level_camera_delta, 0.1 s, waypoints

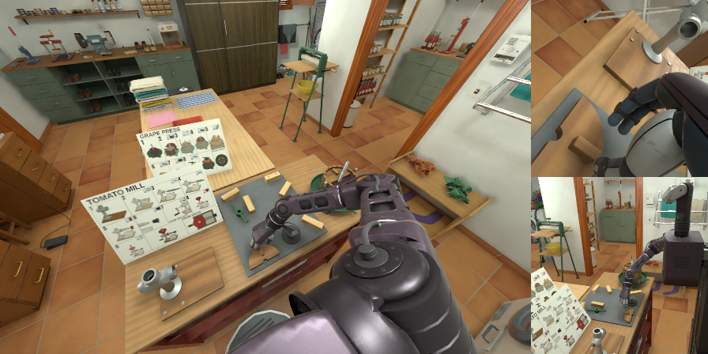R -10 672 266, 0 100 0, -89 0 -46, 30, tips 13 18 104, 20 61 105, 6 61 105, -8 34 55, -18 33 50. Base. Camera 1613, 0 74 68, 100 0 0

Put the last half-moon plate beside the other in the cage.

R493518495501499500501t500500500i500500500r500501499l500500500 B500500500
